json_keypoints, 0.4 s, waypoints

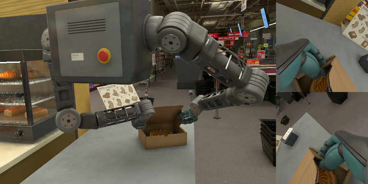R 563 -120 962, 19 86 -47, 84 -40 -38, 10, tips 16 33 123, 21 56 125, 5 59 125, -12 56 121. L 435 54 958, 87 -7 -48, 13 -92 36, 10, tips 16 -32 124, 21 -56 125, 4 -58 125, -12 -54 121. Base. Camera -685 -467 1344, 88 44 -17, 44 -90 -4
{"right": {"points": [540.0, -223.7, 1017.8, 550.9, -114.2, 967.6, 575.8, -126.0, 956.1], "thumb": [16.2, 32.8, 123.3], "index": [21.0, 56.3, 124.6], "middle": [4.7, 59.0, 124.5], "ring": [-12.2, 56.1, 121.0]}, "left": {"points": [330.4, 62.6, 1016.1, 437.0, 40.3, 963.6, 433.3, 67.8, 952.8], "thumb": [16.4, -31.9, 123.6], "index": [20.9, -55.6, 124.9], "middle": [4.5, -57.9, 125.1], "ring": [-12.2, -54.2, 121.2]}, "base": [0.0, 0.0, 0.000]}

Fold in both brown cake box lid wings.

{"right": {"points": [542.8, -226.7, 1015.0, 548.9, -115.2, 968.5, 574.8, -126.2, 955.7], "thumb": [16.0, 30.8, 123.4], "index": [20.9, 58.5, 124.8], "middle": [4.6, 61.1, 124.4], "ring": [-12.2, 58.3, 120.8]}, "left": {"points": [327.9, 69.0, 1013.1, 434.8, 46.7, 962.4, 433.1, 65.0, 954.6], "thumb": [17.6, -60.4, 112.7], "index": [19.9, -41.6, 118.9], "middle": [4.3, -47.0, 120.4], "ring": [-11.4, -48.3, 118.5]}, "base": [-0.5, -0.1, 0.000]}
